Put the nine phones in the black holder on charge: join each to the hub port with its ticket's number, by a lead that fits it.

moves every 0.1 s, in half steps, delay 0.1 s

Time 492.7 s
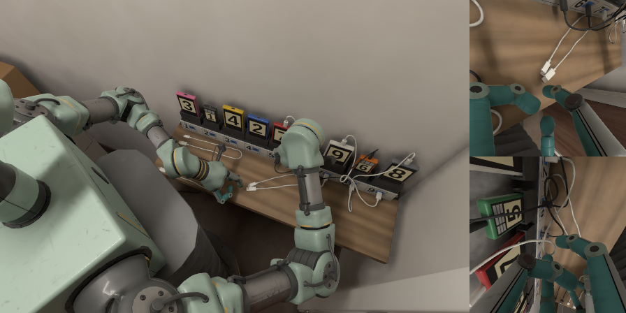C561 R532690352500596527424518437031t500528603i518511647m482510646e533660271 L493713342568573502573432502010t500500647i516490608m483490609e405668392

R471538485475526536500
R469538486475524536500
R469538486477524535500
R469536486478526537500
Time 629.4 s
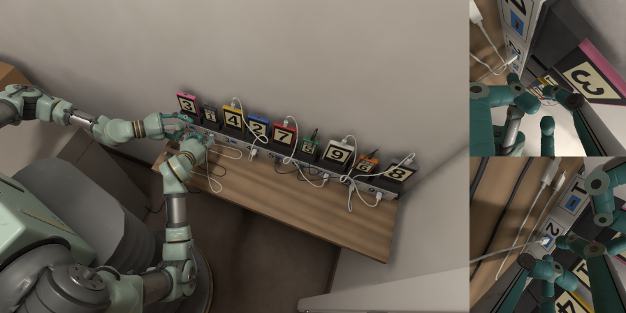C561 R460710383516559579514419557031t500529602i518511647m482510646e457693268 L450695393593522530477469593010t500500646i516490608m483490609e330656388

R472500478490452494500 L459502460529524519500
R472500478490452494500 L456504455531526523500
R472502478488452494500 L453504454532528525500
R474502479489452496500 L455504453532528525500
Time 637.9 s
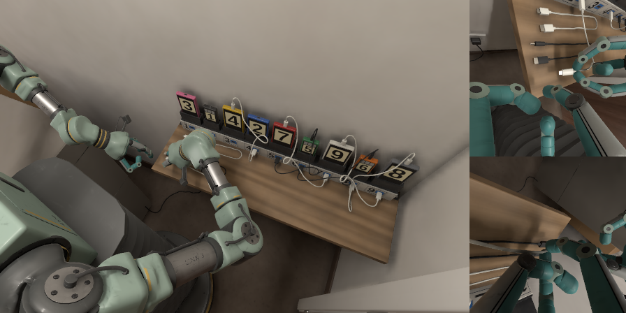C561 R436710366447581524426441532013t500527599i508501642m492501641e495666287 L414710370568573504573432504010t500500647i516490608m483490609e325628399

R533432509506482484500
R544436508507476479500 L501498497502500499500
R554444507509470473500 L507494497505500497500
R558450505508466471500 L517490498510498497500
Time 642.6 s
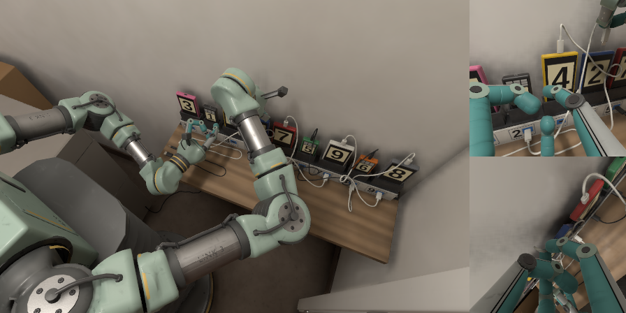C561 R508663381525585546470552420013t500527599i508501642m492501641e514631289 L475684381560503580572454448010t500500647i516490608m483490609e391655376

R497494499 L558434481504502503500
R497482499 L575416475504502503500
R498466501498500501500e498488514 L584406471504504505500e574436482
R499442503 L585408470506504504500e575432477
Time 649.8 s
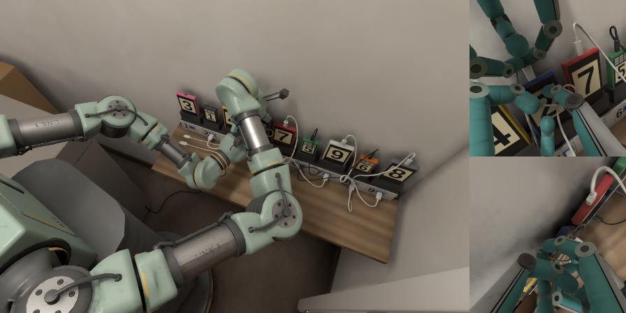C561 R510669383525587543469549419014t500527599i507496639m492496638e512635292 L510681378572499569568483429010t500500647i516490608m483490609e414644362

hold
Rt500500501i493504499m507505499
R498518501t500501502
R501510502
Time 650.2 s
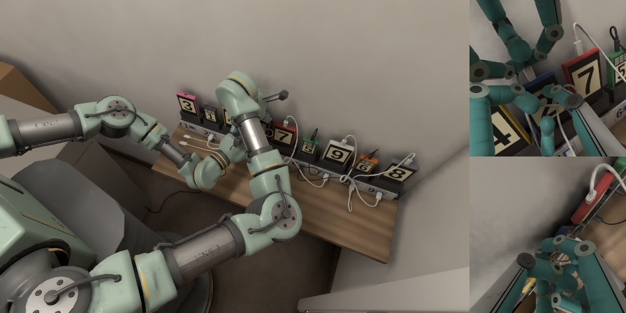C561 R510670383525587543469549419015t500528600i508494638m492494637e512635292 L510681378572499569568483429010t500500647i516490608m483490609e414644362

R499500503m507507500
R500492504t500499498 Lt500499499
R500490504
R499490503
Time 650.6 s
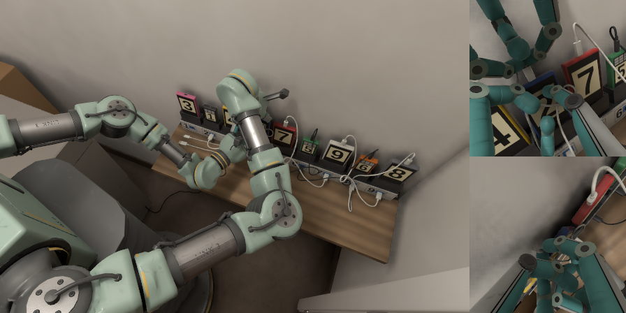C561 R510669384524587542469548418013t500527599i507498640m492498639e512634293 L510681378572499569568483429010t500500646i516490608m483490609e414644362

L497496508
Ri492501497m508502497
hold
Rt500501501i492501497m509502497
Rt500501502
Rt500501502
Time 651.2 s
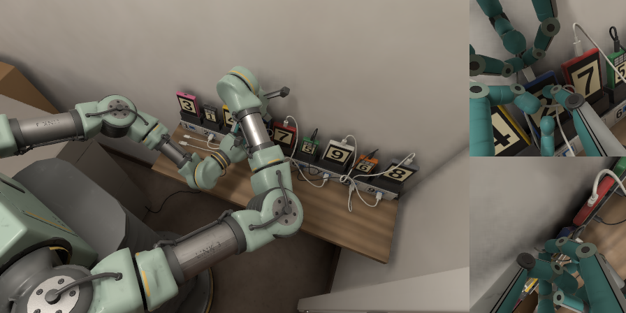C561 R510668384524588542469548418013t500528600i507500641m492500640e512633293 L510681378572499569568482429010t500500646i516490608m483490609e414644362

Ri506503499m494503499
Rt500499498
Ri506503499m494503499
Ri508505502m492505502
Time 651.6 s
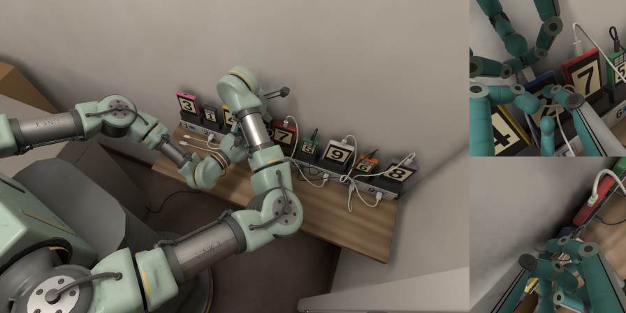C561 R510668384524588542469548418018t500528600i511502640m488502639e512633293 L510681378572499569568483429010t500500646i516490608m483490609e414644362

Ri509506504m491507504 Lt500500501
Ri506505504m490508505
Rt500500501i502504503m498504503
Rt500501501i499502502m503501502
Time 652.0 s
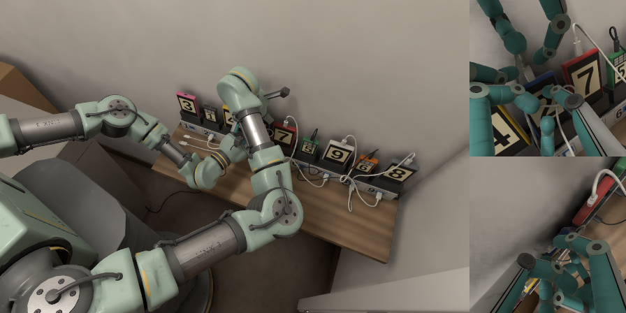C561 R510668384524588542468548418032t500527599i520508644m478509643e512633293 L510681378572499569568483429010t500499647i516490608m483490609e414644362

Rt500501502i499502502m504500502
Rt500501502
Rt500501502i499501501m501501502
Lt500501500
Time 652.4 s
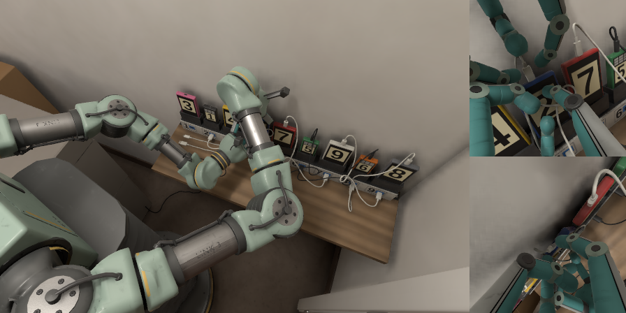C561 R510668384524588542469548418031t500529602i518511646m482510647e512633293 L510681378572499569568483429010t500500647i516490608m483490609e414644362

Rt500500501
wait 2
R496496497 L496496506
R495494494501500497500 L495496503
R491490486507500497500 L492496497
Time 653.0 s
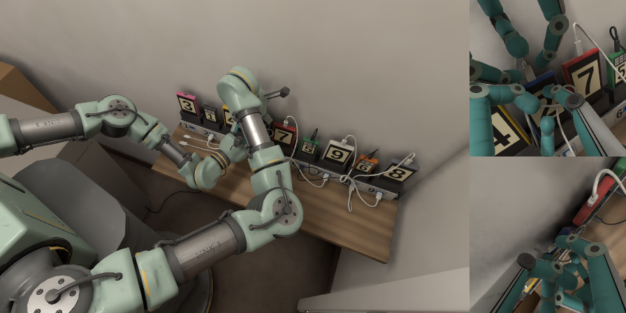C561 R510668384524588542469548418031t500528603i518511646m482511647e512633293 L510681378572499569568483429010t500500646i516490608m483490609e413644362

R487488477514500493500 L487496491
R483486470524502491500 L477496480
R479486466531502490500 L465498468497500499500
R471490467529508495500 L445500464491500500500
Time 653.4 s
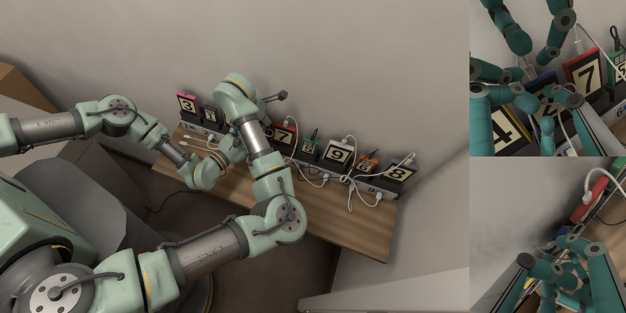C561 R509667381528583549470556423031t500529603i518511646m482511647e514636286 L508681376572499570568483429010t500500647i516490608m483490609e412645363

R464498471523514502500 L425504465482500500500
R455508480513522514500 L408508471471498500500
R450518484504528522500 L393512476462498500500
R445524487499532530500e482522522 L386512480456498501500
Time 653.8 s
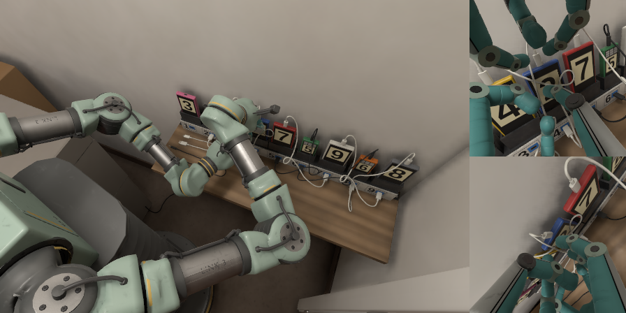C561 R504667376531577556463564433031t500528603i518511646m482511647e514640283 L497683371572507569569475432010t500500647i516490608m483490609e403649371

R445526487496534533500 L384514480454498502500
R444526485495536536500 L384514480452498501500e411524550
R444526485495536536500 L384514480452498501500
R444526485495534536500 L382514481452498501500
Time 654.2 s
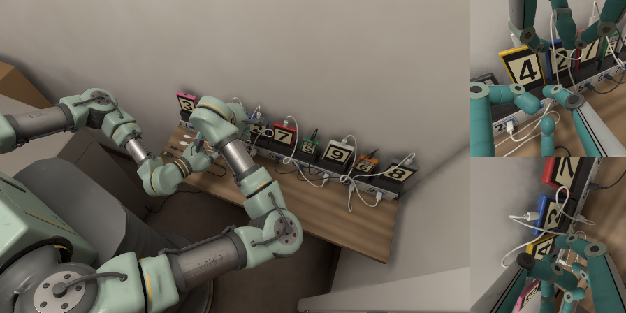C561 R495672374526583549440554441031t500528603i518511646m482511647e511643286 L478686368571526566570459441010t500500647i516490608m483490609e388654379

R445526487494534534500 L382518481452498501500
R443526488496534533500 L382520486453498500500
R443526488496534533500 L385522491454498502500
R445526487497534535500 L390526502454498502500
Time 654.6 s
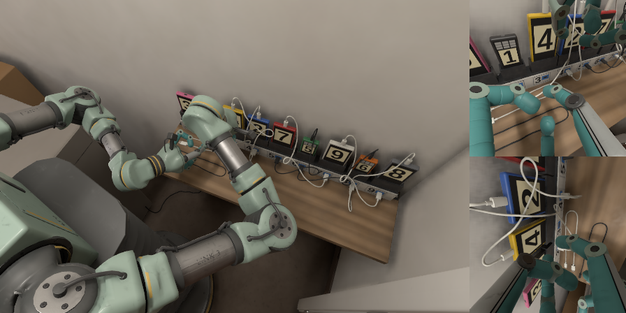C561 R486677372518588543420539454031t500529603i518511646m482511647e509645289 L459690365570543557570445455010t500500647i516490608m483490609e371657385

R447526486495534536500 L395532508453498503500
R447526486495536536500 L399538516452498501500
R447528486495536536500 L401538521452498501500
R448528489497536535500 L400540524452498501500
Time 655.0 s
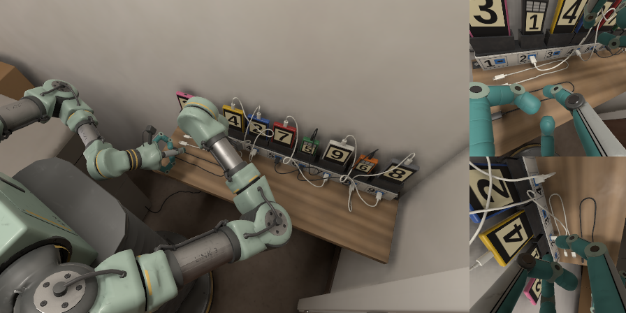C561 R477682370508592538407521470031t500528603i518511646m482511647e507647290 L443696366569557544571436471010t500500647i516490608m483490609e352653391

R449532491497534535500e479534501 L400540524453500503500
R450534498497534535500e474540501 L400540524451500504500
R453538503495534536500 L402540523453500503500
R457540507495534536500 L406538521453498500500
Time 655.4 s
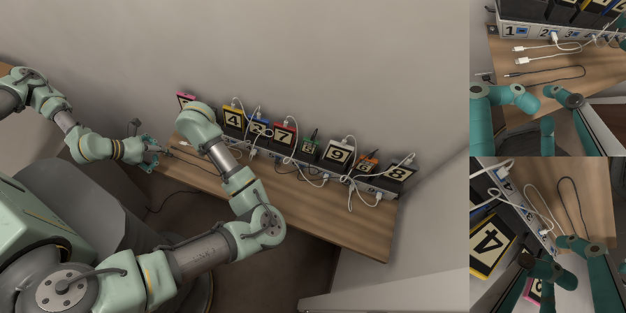C561 R469687369497593536401501489031t500529603i518511646m482511647e504653290 L426704370568568528572432489010t500500647i516490608m483490609e331643395

R460540510497534535500 L414534519458498500500
R459542511497534535500 L432526515465500501500
R459542511497534535500 L452518510474500501500
R460542510497534535500 L474510506
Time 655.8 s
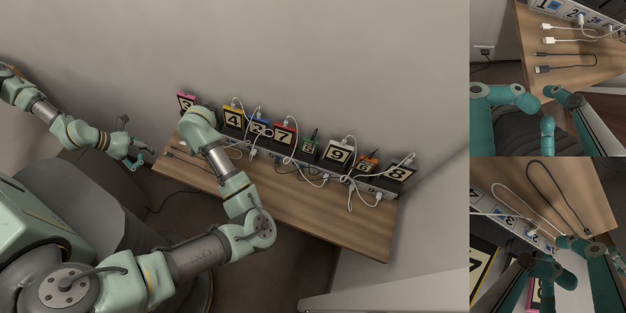C561 R461694371486593535402482508031t500528603i518511646m482511647e499659289 L413710373567573512573432505010t500500647i516490608m483490609e316636393

R460542510497534535500
R460542510497534535500
R460544510497534535500
R460542510497536535500
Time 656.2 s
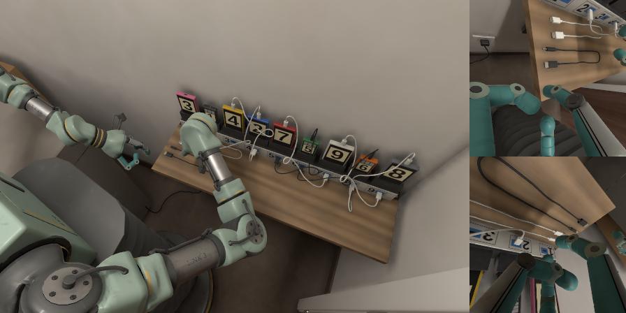C561 R455701373474589537411464527031t500529603i518511646m482511647e494666287 L411711373567573509573432509010t500500647i516490608m483490609e314635393

R460544508497536535500
R460542508497536535500e452548483
R458542509496534533500
R460540510496532533500
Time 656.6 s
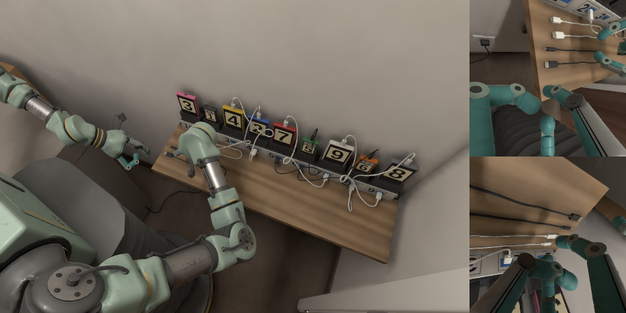C561 R448709375465584541427448544031t500528603i518511646m482511647e487674285 L411711373567574509573432509010t500500647i516490608m483490609e314635393

R464538508497530530500
R472530507499524525500
R479522503500518518500
hold
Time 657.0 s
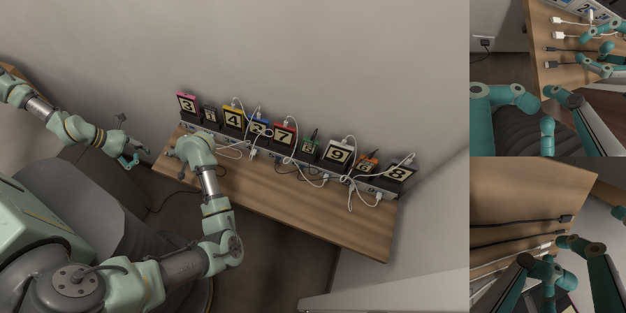C561 R442715377459579545444439556031t500528603i518511646m482511647e481679282 L411711373567574509573432509010t500500647i516490608m483490609e314635393

hold
hold
hold
hold
R501498497500500500500
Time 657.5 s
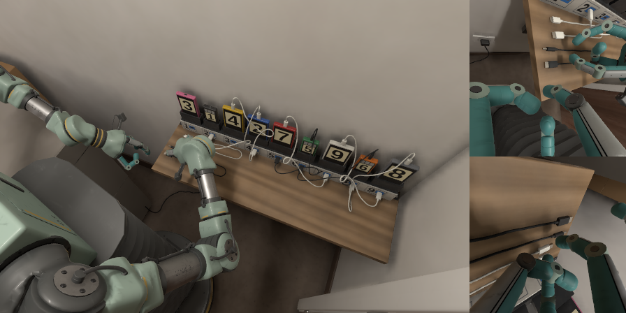C561 R441716377458578547448437557031t500529603i518511646m482511647e480680282 L411711373567574509573432509010t500500647i516490608m483490609e314635393

R502498495 L502496495
hold
hold
R503498496
hold
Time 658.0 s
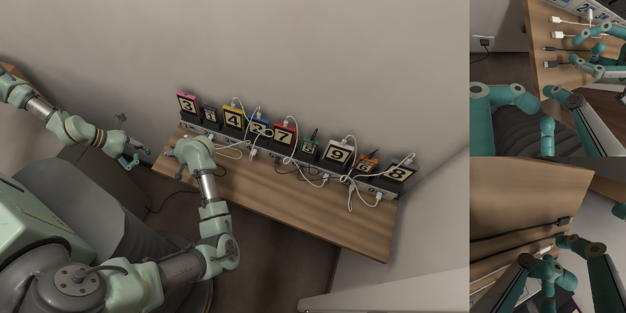C561 R441716377458578546447437557031t500529603i518511646m482511647e480680281 L411711373567574509573432509010t500500647i516490608m483490609e315635393

hold
hold
R500502500 L501498497
R500508500
R501516502500502500500
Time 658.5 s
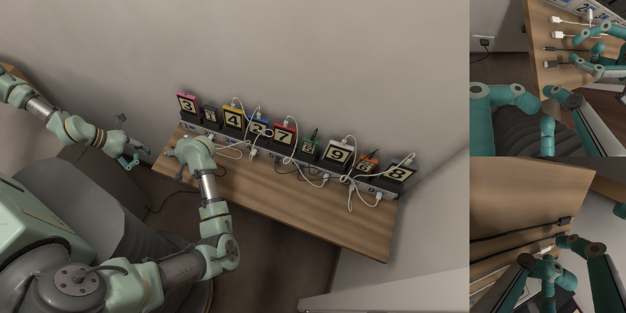C561 R441717377458578546448437557031t500528603i518511646m482511647e480680281 L411711373567574509573432509010t500500647i516490608m483490609e315635393

R501522502
R501524502
R500522500
R500518496
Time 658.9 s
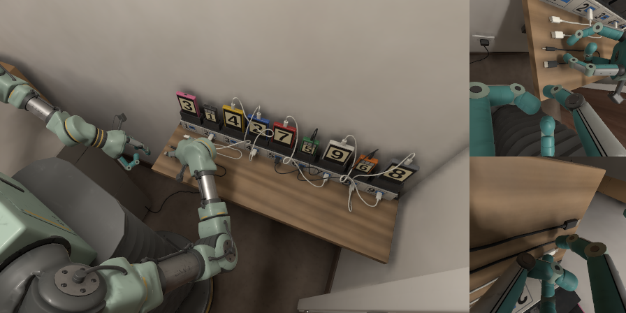C561 R442721378458578547448437558031t500529603i518511646m482511647e478681281 L411711373567574509573432509010t500500647i516490608m483490609e315635393

R497514490500498500500
R495508480500496500500
R491504471500492500500
R488500461500490500500
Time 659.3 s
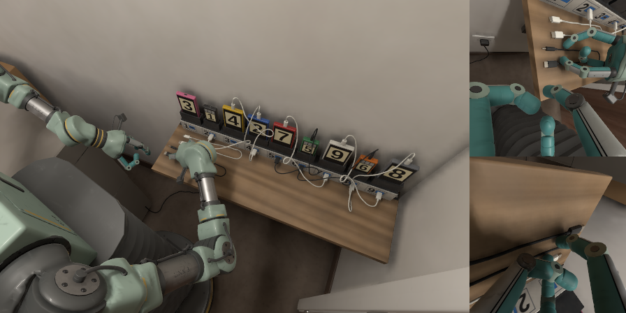C561 R441723376457578546447437557031t500528603i518511646m482511647e478682280 L411711373567574509573432509010t500500647i516490608m483490609e315635393

R486498458500490500500m500499500
R486494462500490500500i500499500m500497499
R489490472500492500500m501496499
R490482483m501496499
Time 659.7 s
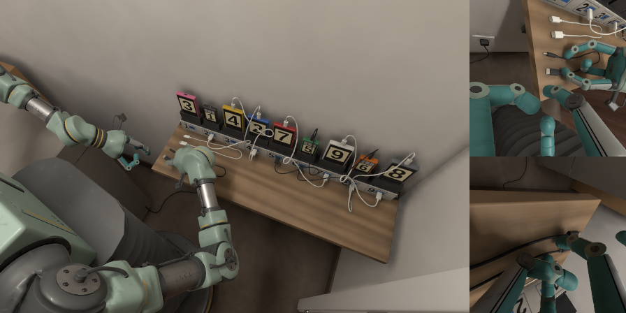C561 R439722370455578544444437554031t500528603i518511646m481509646e480682276 L411711373567574509573432509010t500500647i516490608m483490609e315635393

R487474491m501500500e500500504
R480468496m500502500
R474466497
R474472497
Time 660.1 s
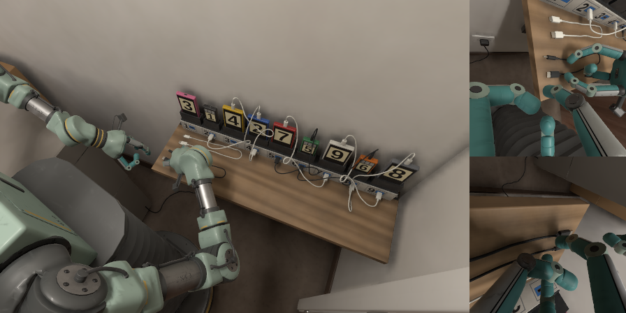C561 R436718369455578543443437554030t500529603i518510646m482510646e480682276 L411711373567574509573432509010t500500647i516490608m483490609e315635393

R479478497
R486488498
hold
hold
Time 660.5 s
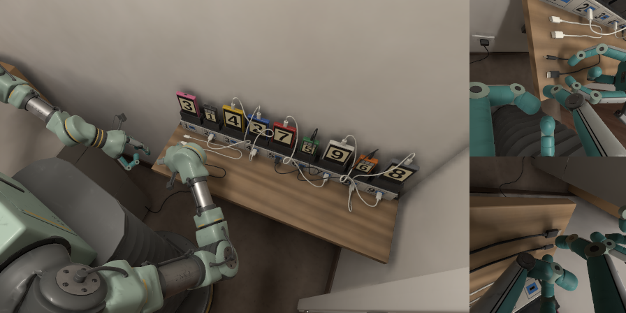C561 R433716369454578543443437554031t500528603i518510646m482510646e479682277 L411711373567574509573432509010t500500647i516490608m483490609e315635393

R501496497
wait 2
R503498501500504500500
R508498507500510500500
R515498517500520500500
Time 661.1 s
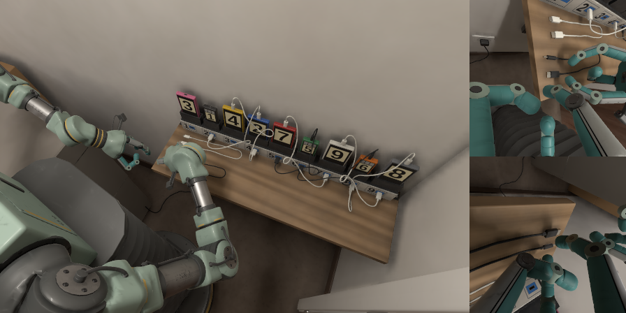C561 R433716370455578544444437555031t500528603i518510646m482510646e479682277 L411711373567574509573432509010t500500647i516490608m483490609e315635393

R521496525500530500500
R525496533498540501500
R527496538497546499500
R531496541497548499500
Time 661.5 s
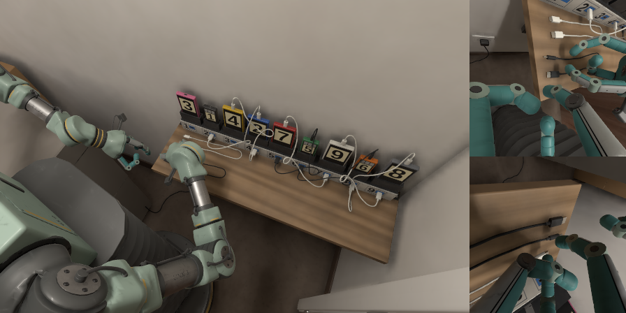C561 R437716375464579551456438565031t500529603i518510646m482510646e476683278 L411711373567574509573432509010t500500647i516490608m483490609e315635393

R532496542499548498500
R531496541499550498500
R531498541497550499500
R531498541497550499500
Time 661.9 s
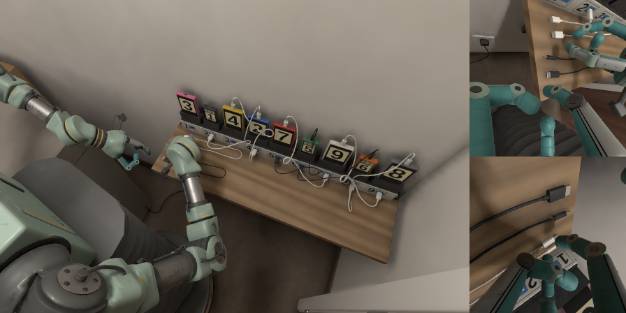C561 R443716382480579557475439575031t500528603i518510646m482510646e470685282 L411711373567574509573432509010t500500647i516490608m483490609e315635393

R529496542497548499500 L504498500
R529496542499546498500 L522498514
R527496538499542498500 L544498532499500498500
R523496529499534498500 L561498544
